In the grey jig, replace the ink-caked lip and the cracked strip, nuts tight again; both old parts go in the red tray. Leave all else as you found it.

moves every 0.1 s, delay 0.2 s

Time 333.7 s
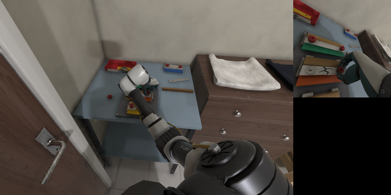C545 R507635398500600500546500589018t516530624i523562625m506563624r491541557l479540552e529618310 E461544

R500499498500449500500r500502499l500501500
R500499498500450501500
R499499499500451501500
R500499499500452501500
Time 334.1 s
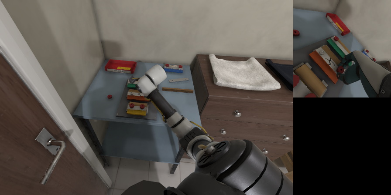C545 R506635398501600500474500597018t516529624i523562625m506562624r490542556l478541551e552615311 E461544

R500499499500453501500
R500499499500453500500
R500498499500458500500
R499496499500475501500
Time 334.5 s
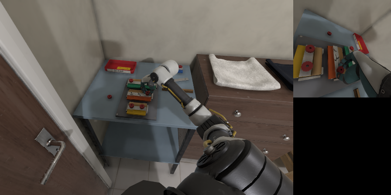C545 R506635398500600500417500556018t516529624i523562625m506562624r490543556l478542551e565604318 E461544

R499494499
R500491498t500518494m500494498
R500488498
R500489499
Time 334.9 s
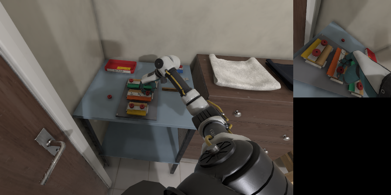C545 R506634397500600500402500520018t516529624i523562625m506562624r490543556l478542551e561600323 E461544

R500491499
hold
R500497499
hold
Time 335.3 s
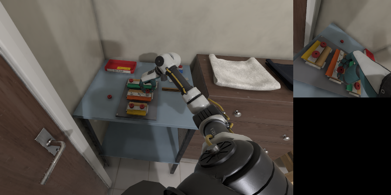C545 R506631397500600500402500520018t514529624i523562625m506563625r490543556l478542551e561599324 E461544

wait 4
R500497499
hold
hold
hold
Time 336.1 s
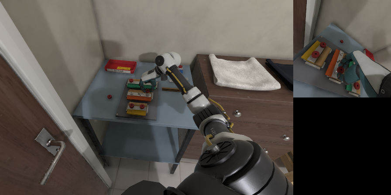C545 R506630398500600500402500520018t514529624i523562625m506563625r490543556l478542551e561599324 E461544

R502496499500502500500
R504493499500505500500
R511491500500513500500
R518491501500522500500
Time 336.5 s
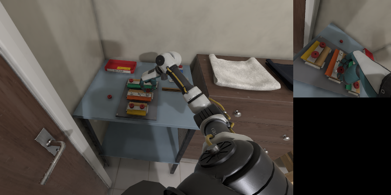C545 R507630398500600500403500522018t514529624i523562625m506563625r490543556l478542551e562599324 E461544

R527492503500532500500
R532493503500539500500
R533495503500542500500i499490497m499492497
R531497504501542500500
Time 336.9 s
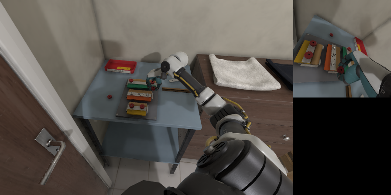C545 R516627399500600500418500557018t514529624i523562625m506563625r490543556l478542551e575594320 E461544

R531499504501542500500
R532502504500543500500
R530506504500539500500
R525512503500533500500
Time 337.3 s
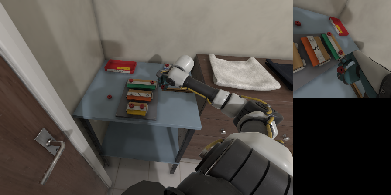C545 R530626401500600500466500594018t514530624i524562625m505563625r490543556l478542551e589584316 E461544

R517519502500523500500
R509526501499513500500
R503528499
R500526499500501500500
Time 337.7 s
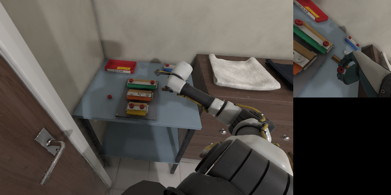C545 R540633403500600500507500600018t514530624i524562625m505563625r490543556l478542551e586591313 E461544

R499520499
R499514499t501514496i499491497m500494497
R499508499t500505499i499497499m500498499
R499503499t500499500i500501500m500501500
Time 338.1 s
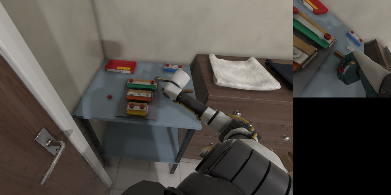C545 R540644403500600500510500600018t514530624i524562625m505563625r490543556l478542551e581601309 E461544

R499500499t500497500i500503500m500503500
Rt500496500i500505500m500505500
Rt500492500i500510500m500509500r500499502l500500502
Rt501494500i500508500m501507500r500498506l501498505
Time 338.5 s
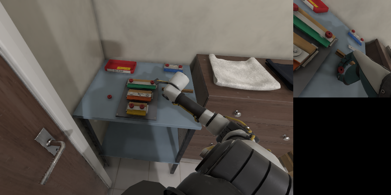C545 R540646403500600500510500600023t514527624i524564625m505565625r490543556l478542551e579603308 E461544

Rt501497500r500498504l500499503
Rr500498506l501498505
Rr500499505
R500495499l501499504
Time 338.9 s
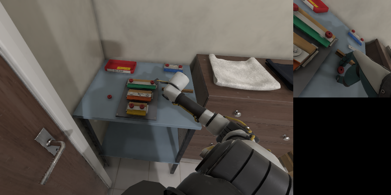C545 R540646403500600500510500600037t515521624i524573625m506573625r490541561l478540555e579603308 E461544

R500491499r500500502l500500502
R499485499m500500501
R499481499
R499483499
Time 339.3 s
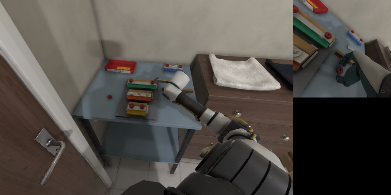C545 R540644403500600500510500600037t515521624i524573625m506573625r490540565l479539559e580602309 E461544

R500488499
R500493499
hold
R499498499
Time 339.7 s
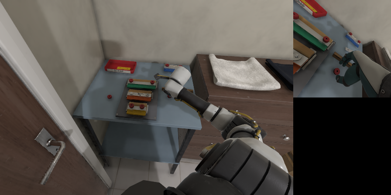C545 R540638403500600500510500600037t515521624i524573625m506573626r490540566l478539559e583598311 E461544

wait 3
Rt500499500i499501500
Rt500493502i498508502m499493497
Rt500482502i496520502m499478480
Rt500473500i495527499m500471460
Rt501475497i494522496m500481461
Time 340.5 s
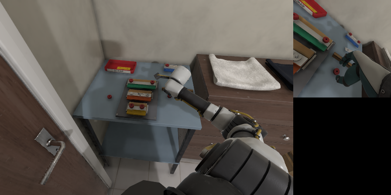C545 R540638403500600500510500600040t515519625i523576626m506571625r490540566l478539559e583597311 E461544

Rt500485497i495512497m501494472
Rm501499490
Rm500500495
Rm500500497
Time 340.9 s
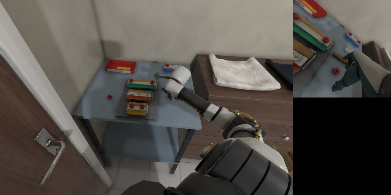C545 R540638403500600500510500600069t515490624i516603625m506543580r490540566l478539559e583597311 E461544

Rt500499500
R499497499
R499494499
R494491499t500511502i500484501
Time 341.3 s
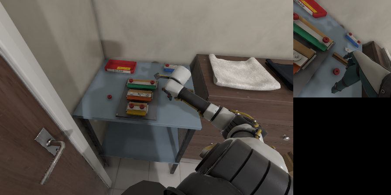C545 R540638403500600500510500600072t515488623i515606624m506543574r490540566l478539559e583597311 E461544

R484488498t500514501i500482497
R471487498t500514501i500485493
R457488498i500487483
R446490497i501489487
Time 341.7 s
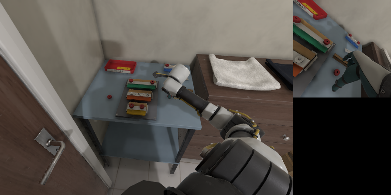C545 R537635403500600500510500600057t515495624i515591624m506543574r490540566l478539559e580599312 E461544

R441493496t500500497i501490492
R440497496t500505493i500497498
R441500496t501511485i501495500
R443503496t500511484
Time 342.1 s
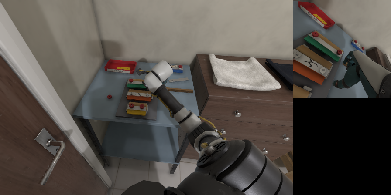C545 R516631402500600500510500600040t515504624i516575608m506543574r490540566l478539559e552614313 E461544

R447504496t500509489
R457503497t501508495i500499500
R470501497t500501500i500497499
R484500498t500499500i499500500
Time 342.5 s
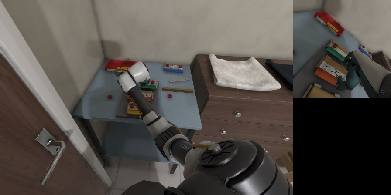C545 R492633401500600500510500600025t516517608i517571608m506543574r490540566l479539559e524617311 E461544

R494500498t500499500i500499500
Rt501505498i501496498m500500498r500500499l500500499
Rt500501499i500500499m500501500r500500501l501500500
Rt500502500i499502501m500500501r500500501
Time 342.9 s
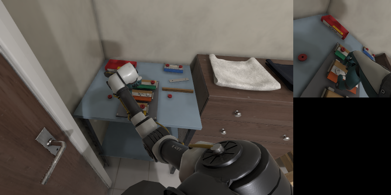C545 R484634400500600500510500600022t516519607i517570608m506543574r490540566l479539559e515615310 E461544

Ri499503501l500500501
hold
hold
R500501499
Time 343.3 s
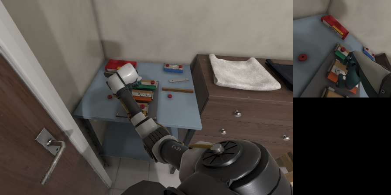C545 R483634400500600500510500600019t516523607i517570608m506543574r490540566l479539560e515616310 E461544

R500504499
R500509499
R499512498
R499512498
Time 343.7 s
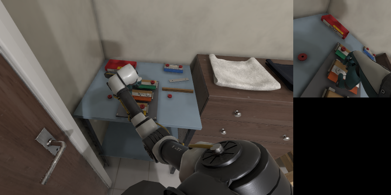C545 R484635400500600500510500600019t516523607i517570607m506543574r490540566l478539560e515616309 E461544

R500508499
R500504499
R500502499
hold
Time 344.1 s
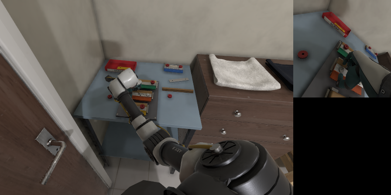C545 R483640400500600500510500600019t516523607i517570607m506543574r490540566l478539560e516617308 E461544

hold
Rt501505500i501495500
hold
Ri501495500
Rt500502500i500495501
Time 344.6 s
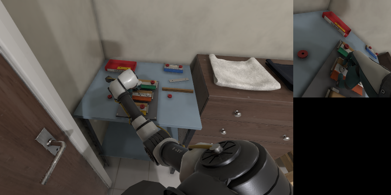C545 R483641400500600500510500600017t517524607i517569607m506543574r490540566l478539560e516617308 E461544

Rt500502500
Rt500502500i500495500
Rt500503500i501494500
Rt500504500i501494500
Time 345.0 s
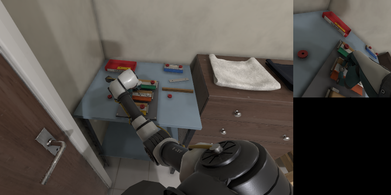C545 R483641400500600500510500600009t517529607i518563608m506543574r490540566l478539560e516617308 E461544

Rt500500499i500498498
Rt501503498i501496497m500500498r500500498l501500498
Rm500500497r500500497
Rt501504498i501495498m500500497r500500497l501500497
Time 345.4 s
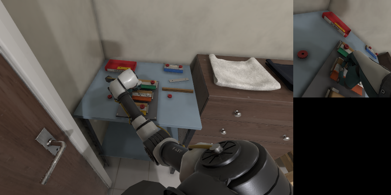C545 R483641401500600500510500600007t517530607i518560609m506543574r490540566l478539560e516617308 E461544

Rm500500497r500500497
Rt499502499i500496498m500500497r500500497l500500498
Rm500500497l500500498
Rt499503498i501495497m500500497r500501498l500501498
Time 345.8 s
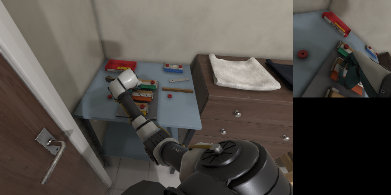C545 R483641401500600500510500600006t519531607i518561609m506543571r490540563l479539557e516617308 E461544

R500498498i501494497r500501498l500501498
R500496499t499504498i501493497m500500497r500501498l500501498
R500493499t499503498i501494497r500501497l500501498
R500490499t499501499i501496498m500501499r499501498
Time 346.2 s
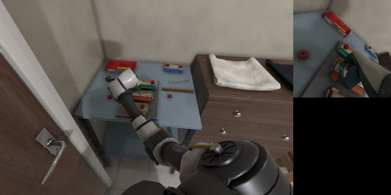C545 R483641400500600500510500600006t518531607i518561608m506543567r490541560l479540554e516617308 E461544

R499488498m500501501r499501500l500500501
R497486499
R490484500m500500502r500500502
R481484502
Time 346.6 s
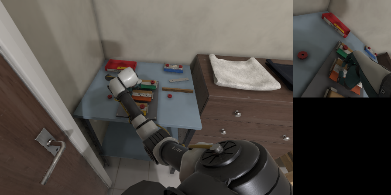C545 R483638400500600500510500600006t517531607i518560608m506544565r490542558l478541553e516617308 E461544

R468489504
R460495505500501499500
R460502505
R467510504
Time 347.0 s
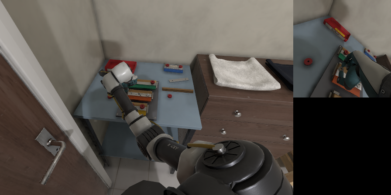C545 R475633402500600500510500600006t517531607i518560608m506544567r490542560l478541554e508612310 E461544

R480519502t500502498
R491524501
R497525500t500501499
R499523499
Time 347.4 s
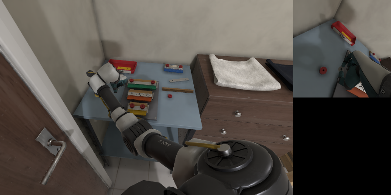C545 R462638404501600500511500599006t517531607i518560608m506544567r490542560l478541554e498606311 E461544

R500517498
R500511498i500497499
R500506498i500499500
R500503499t500499500i500501500
